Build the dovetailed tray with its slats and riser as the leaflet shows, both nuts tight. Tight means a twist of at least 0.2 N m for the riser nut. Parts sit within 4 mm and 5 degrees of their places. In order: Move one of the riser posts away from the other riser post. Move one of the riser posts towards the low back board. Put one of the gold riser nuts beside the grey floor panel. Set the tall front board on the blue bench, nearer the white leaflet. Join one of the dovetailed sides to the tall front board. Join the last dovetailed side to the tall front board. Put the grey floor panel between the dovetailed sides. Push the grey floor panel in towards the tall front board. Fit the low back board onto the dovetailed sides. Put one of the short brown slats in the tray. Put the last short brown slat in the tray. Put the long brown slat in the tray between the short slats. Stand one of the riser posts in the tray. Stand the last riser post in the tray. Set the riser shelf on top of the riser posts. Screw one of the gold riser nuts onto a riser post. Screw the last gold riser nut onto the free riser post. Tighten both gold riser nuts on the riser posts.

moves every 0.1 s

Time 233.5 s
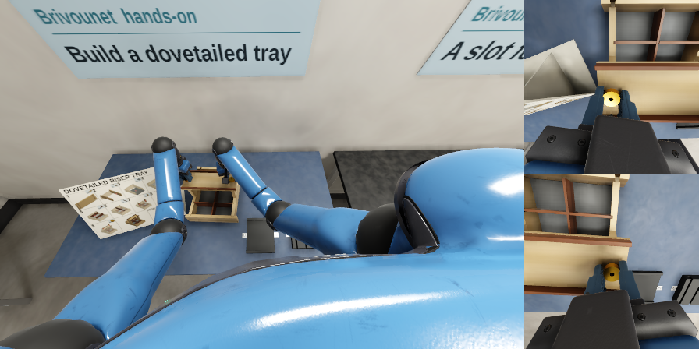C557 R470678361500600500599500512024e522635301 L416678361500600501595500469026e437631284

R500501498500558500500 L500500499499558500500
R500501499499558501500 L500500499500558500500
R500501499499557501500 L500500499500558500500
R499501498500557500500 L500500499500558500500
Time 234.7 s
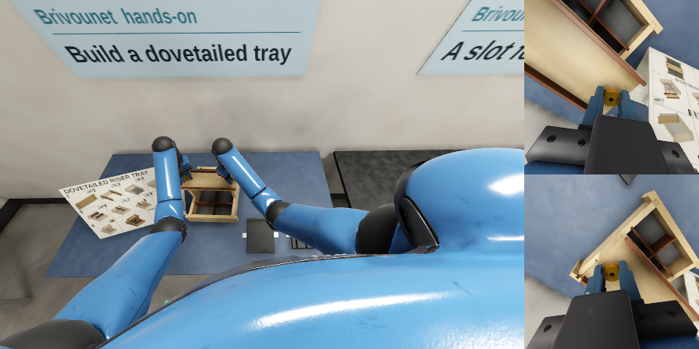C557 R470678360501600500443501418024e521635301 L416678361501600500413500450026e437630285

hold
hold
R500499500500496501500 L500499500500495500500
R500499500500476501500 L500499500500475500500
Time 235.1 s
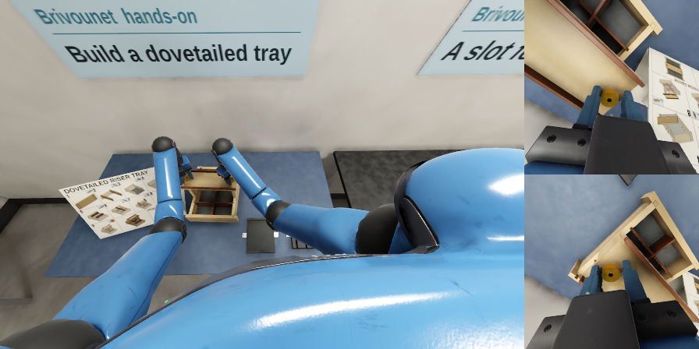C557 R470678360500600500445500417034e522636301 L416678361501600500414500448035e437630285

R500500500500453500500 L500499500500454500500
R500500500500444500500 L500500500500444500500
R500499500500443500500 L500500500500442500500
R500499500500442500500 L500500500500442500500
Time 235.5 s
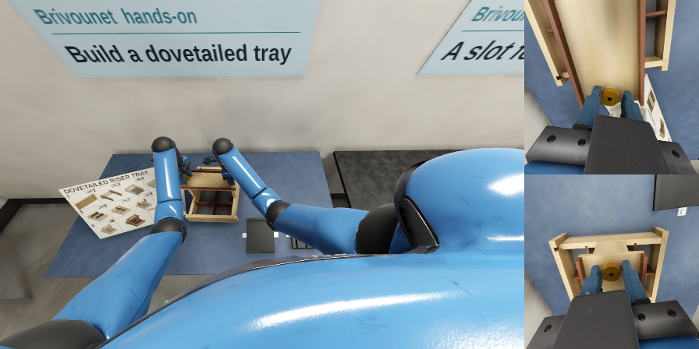C557 R470678360500600500509500400034e522636301 L416678361501600500466500406035e437631285

R500499500500442500500 L500499500500442500500
R500500499500442500500 L500499500500442500500
R500500499500442500500 L500500500500442500500
R500500500500442500500 L500500500500442500500
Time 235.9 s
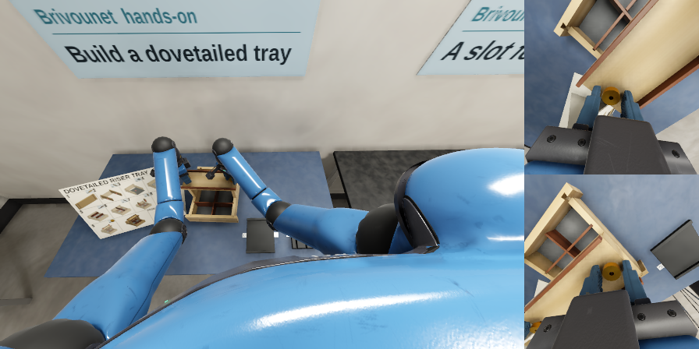C557 R470678360500600500589500455034e522636301 L416678361500600501561500421035e437631285

R500499500500442500500 L500499500500442500500
R500499500500442500500 L500499500500443499500
R500500500500442500500 L500500499500443499500
R500500500500442500500 L500500499500442500500
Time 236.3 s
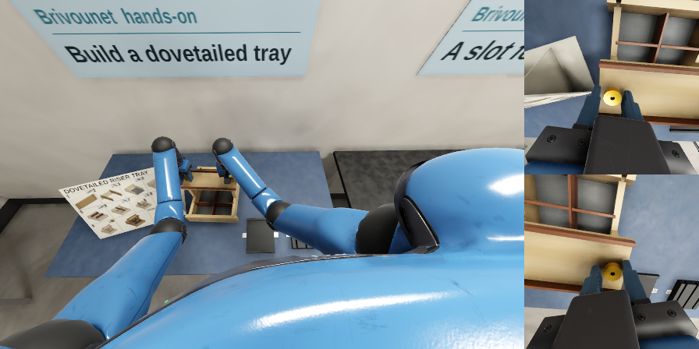C557 R470678360500600500595500531034e522636301 L416678361500600501599500487035e437631285

R500499499500443500500 L500499500500442500500
R501499499500443500500 L500499500500442500500
R501500500500442500500 L500500500500442500500
R500500500500442500500 L501500500500442500500
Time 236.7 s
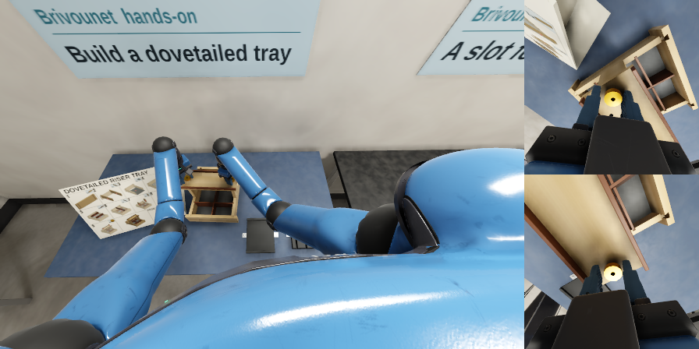C557 R470678360500600500525500597034e522636301 L416678361499600500564500577035e437631285

R500500500500442500500 L500499500500442500500
R500500500500442500500 L500499499500442500500
R500499500500442500500 L500500499500443500500
R500499499500442500500 L500500499500443500500
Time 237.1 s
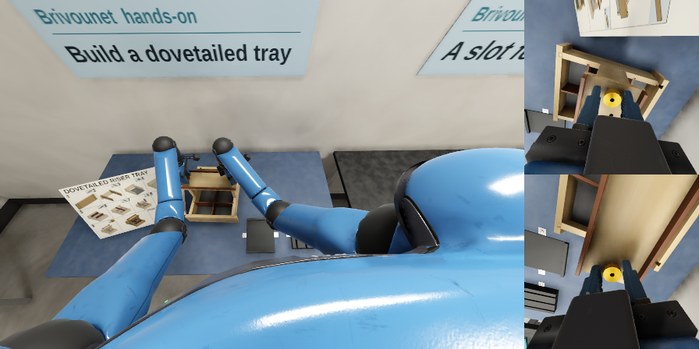C557 R470678360500600499440500580034e522635302 L416678361499600500481500598035e437631285

R500499499500446500466 L500499500500446500466
R500500500500467500500 L500499500500467500500
L500500500500489500500
hold
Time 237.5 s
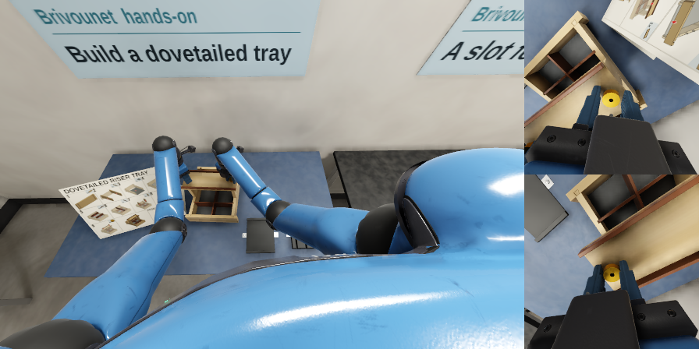C557 R470678360500600499408501540026e521635302 L416678361500600499435500576029e437630285

hold
hold
R500500500501504500500 L501499500501504500500
R500500500501524500500 L500500500501525500500
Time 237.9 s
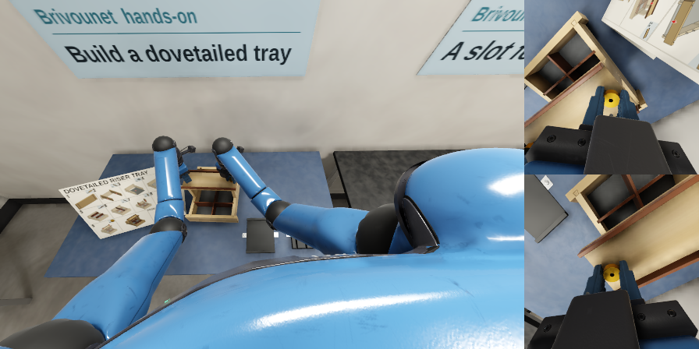C557 R470678360500600500409500542025e522635301 L416678361499600499436500577025e437630285

R500501500500547500500 L500501500500547500500
R500501500500556500500 L500501500500556500500
R500501499500557500500 L501501499500557500500
R500501499500558500500 L501501499500558500500
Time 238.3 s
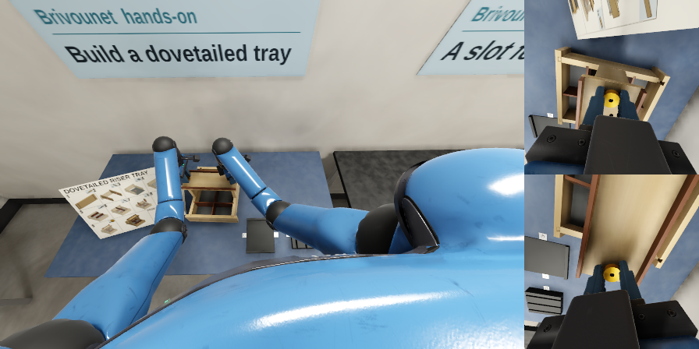C557 R470678360500600500466500594025e522635301 L416678361499600501510500599025e437631285

R500501499499558500500 L501501499499558500500
R500501499499558500500 L500501499499558500500
R501501499500558500500 L500501498499558499500
R500501498500558500500 L500501498499558500500
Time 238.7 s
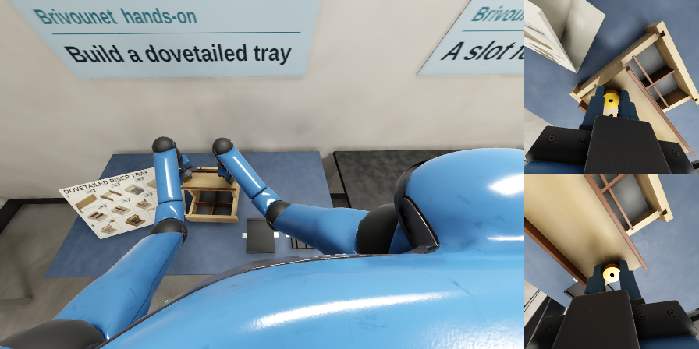C558 R470678360500600500553500585025e522636301 L416678362499600502584500554025e437631284

R500501498499558500500 L500501498499558500500
R500501499499557500500 L500501498499557500500
R500501499499558500500 L500501498499557500500
R500501498500558500500 L500501498499558501500
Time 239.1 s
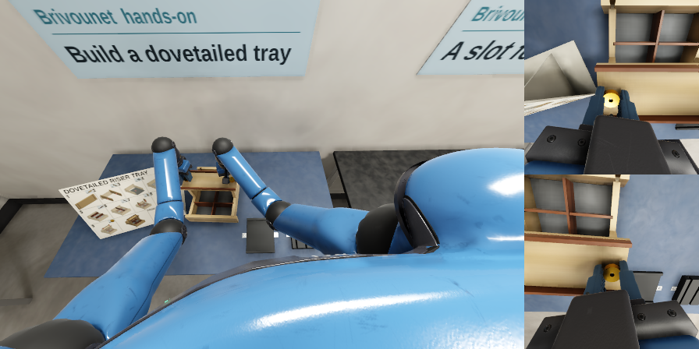C557 R470678361500600500599500512025e521635301 L416678362501600502595500469025e437631284

R500501498500558500500 L499501498499558501500
R500501499499558500500 L499501498499558501500
R499501499499558501500 L499501498499558501500
R499501499500558500500 L499501499499558501500
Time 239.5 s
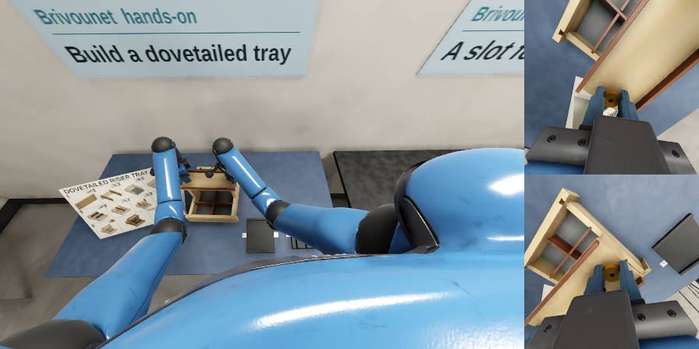C557 R470678360500600500572500430025e521636301 L416678361501600501535501406025e437631285

R500501499500557500500 L499501499499558500500
R500501499500557500500 L499501499499557500500
R500501499500558500500 L499501499500557501500
R500501499500558500500 L499501499500558501500
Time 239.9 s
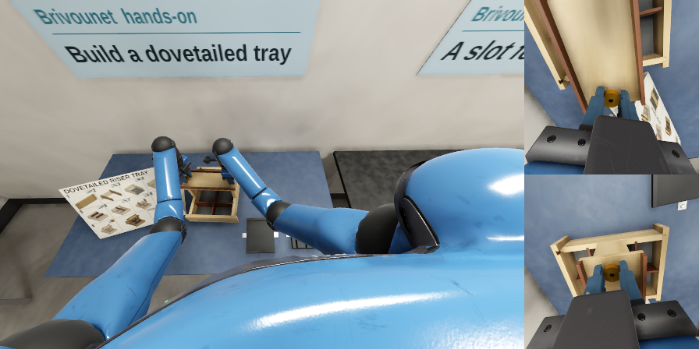C557 R470678360500600501491501400025e522636301 L416678361501600500449501414025e437630285

R500501499500554500515 L499501499500554501515
R499501499499533500509 L499501499499533501510
R499501500499511500500 L499501500499511500500
hold
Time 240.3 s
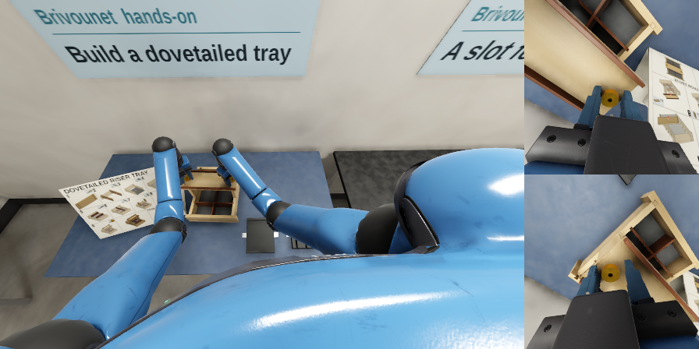C557 R470678360500600500443500418040e522636301 L416678361501600500413500450033e436630285

R500499500
hold
hold
hold
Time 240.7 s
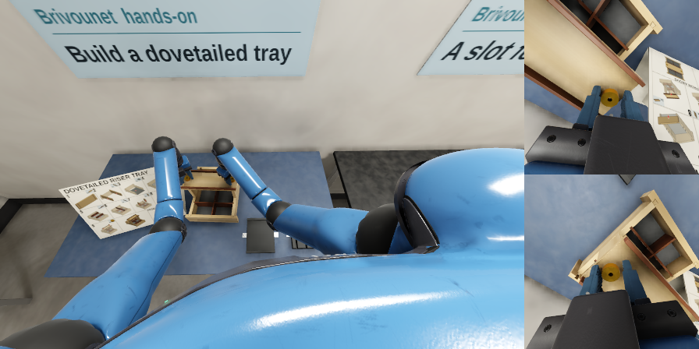C557 R470678360500600500443500418034e522636301 L416678361501600499413500450034e437630285

hold
hold
hold
hold
R500499500500476500500 L500499499500476500500
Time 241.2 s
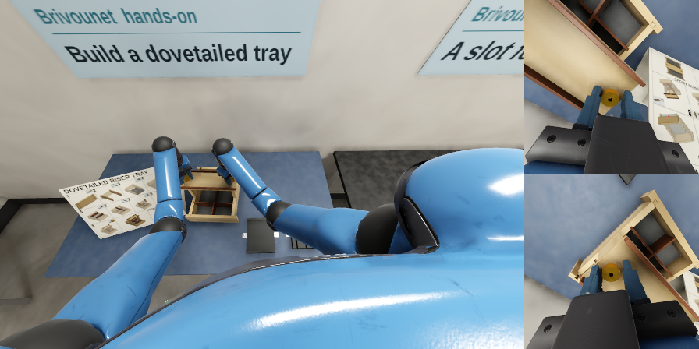C557 R470678360500600500447500415034e522636301 L416678361501600499416500446034e437630285

R500499500500452500500 L500499499500452500500
R500500500500445500500 L501500500500445500500
R500500499500444500500 L500500500500444500500
R500499500500444500500 L500499500500444500500
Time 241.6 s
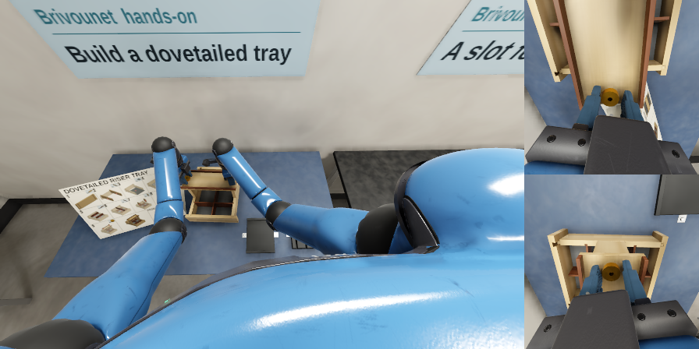C557 R470678360500600500529500404034e522636301 L416678361501600500485500401034e437631285

R500500500500444500500 L500499500500444500500
R500500500500444500500 L500500500500444500500
R500500499500444500500 L500500500500444500500
R500499499500444500500 L500499500500444500500
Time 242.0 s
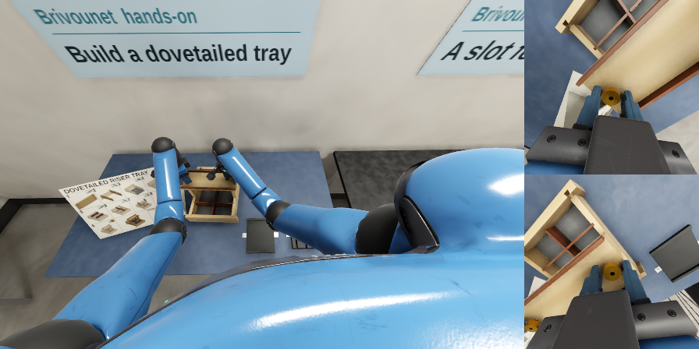C557 R470678360500600500592500460034e522636301 L416678361501600501566500424034e437631285

R500499500500444500500 L500499500500444500500
R500500500500444500500 L500500500500444500500
R500500500500444500500 L500500500500444500500
R501500500500443500500 L500500500500444499500
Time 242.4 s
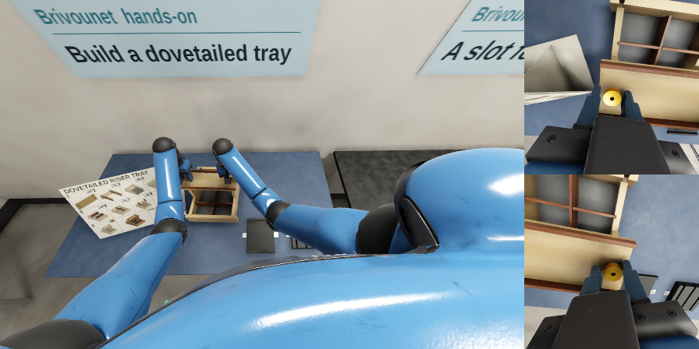C557 R470678360500600500590500544034e522636301 L416678361500600501600500501034e437631285

R501499500500444500500 L500499499500444499500
R500499499500444500500 L500499499500444500500
R500499499500444500500 L501500500500444500500
R500500500500444500500 L501500500500444500500
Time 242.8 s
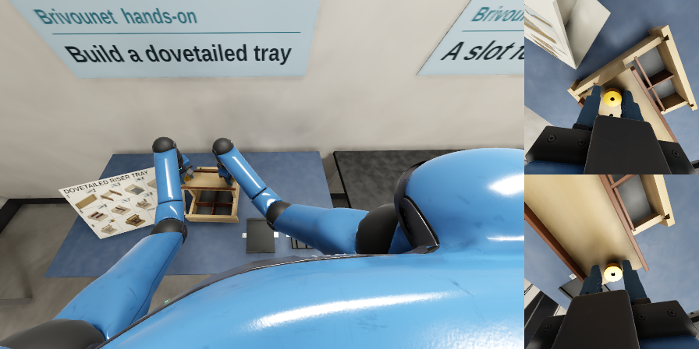C557 R470678360500600500525500597034e522636301 L416678361499600501564500577034e437631285

R500500500500444500500 L500499500500444500500
R500500500500444500500 L500499500500444500500
R500499500500444500500 L500500500500444500500
R500499500500444500500 L500500499500444500500
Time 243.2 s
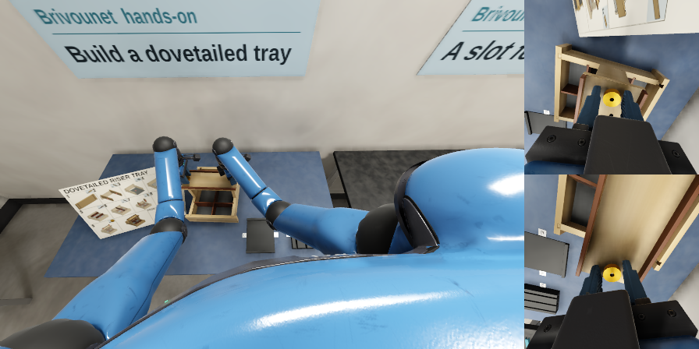C557 R470678360500600500442500581034e522635301 L416678361499600500483500599034e437631285

R500500499500444500500 L500499499500444500500
R500500499500444500500 L500499500500444500500
R500499500500448500466 L500499500500448500466
R500499500500468500500 L500500499501467500500
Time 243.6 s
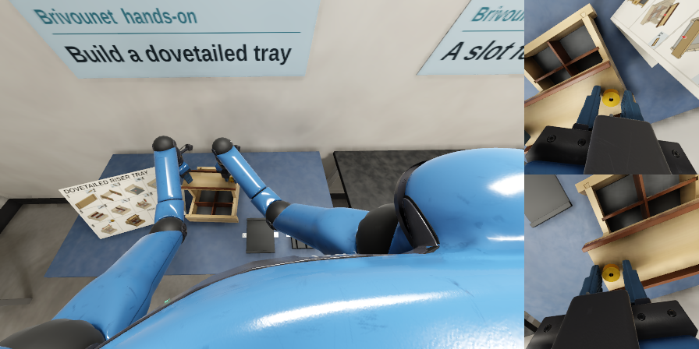C557 R470678360500600500402500522034e521635302 L416678361500600499421500562034e437630286

R501500500500489500500
L500500500500499500500
hold
hold
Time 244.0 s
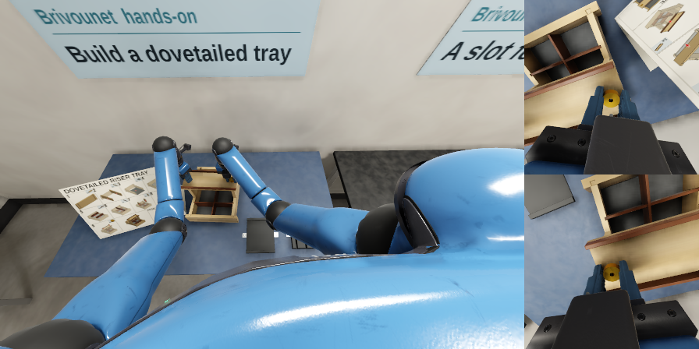C557 R470678360500600500401500512025e522635302 L416678361500600499416500554026e437630285

R500500500500504500500 L500499500500504500500
R500501500500524500500 L500500500500524500500
R500501499500546500500 L500501500500545500500
R500501499500555500500 L501501500500554500500
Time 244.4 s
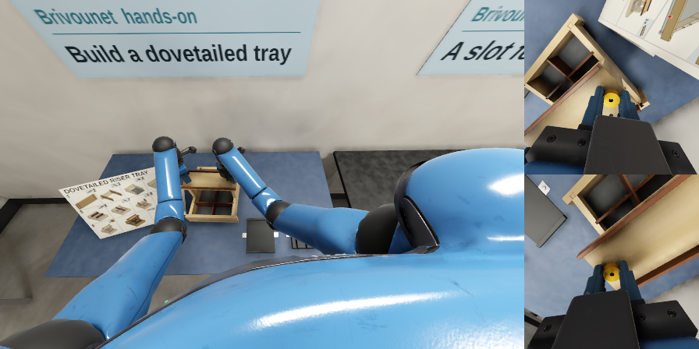C557 R470678360500600500417500556025e522635302 L416678361499600500449500586026e437631285

R500501500500556500500 L501500500500556500500
R500501500500556499500 L500501499499556500500
R500501499500556499500 L500501499499556500500
R500501499500556500500 L500501499499556500500
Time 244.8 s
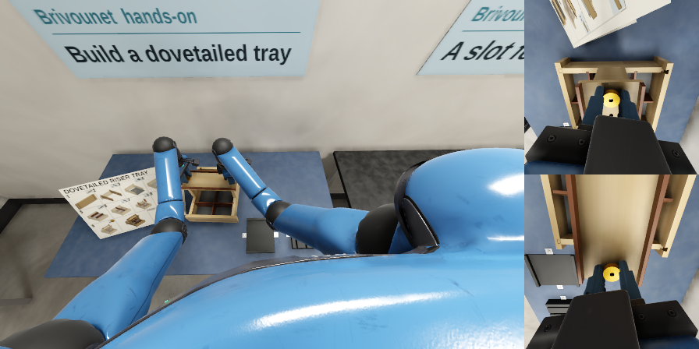C557 R470678360500600500489500599025e522635301 L416678362499600501533500595026e437631285

R500501499499556500500 L500501499499556500500
R500501499499556500500 L500501498499556500500
R500501499500556500500 L500501498499556500500
R500501499500556500500 L500501498499556500500
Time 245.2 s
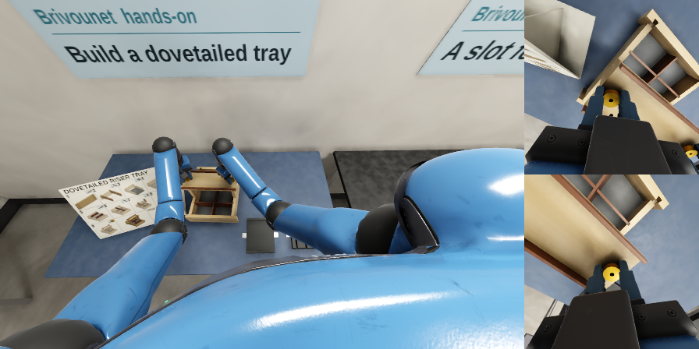C558 R470678360500600500569500573025e521636301 L416678362500600501593500536026e437631284

R500501499500556500500 L499501498499556500500
R500501499500556500500 L499501498499556500500
R500501499500556500500 L499501498499556501500
R500501499500556501500 L499501498500556501500
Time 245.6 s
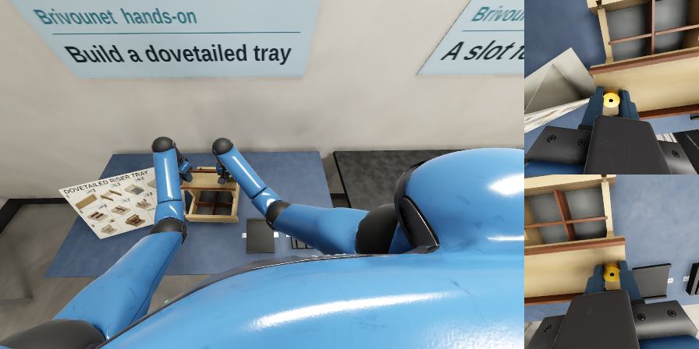C557 R470678360500600500600500506025e521636301 L416678362501600501593500462026e437631285

R500501499500556501500 L499501498500556500500
R499501499500556500500 L499501499500556500500
R499501499500556500500 L499501499500556501500
R499501499500556500500 L499501499499556501500
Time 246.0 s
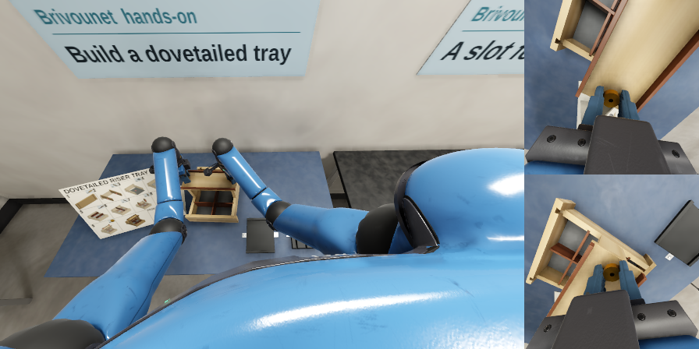C557 R470678360500600501561500421025e521636301 L416678361501600501521501402026e437631285

R499501499500556501500 L499501499499556501500
R499501499500556501500 L499501499500556500500
R500501499500556500500 L500501499500556500500
R500501499500556500500 L500501499500556500500
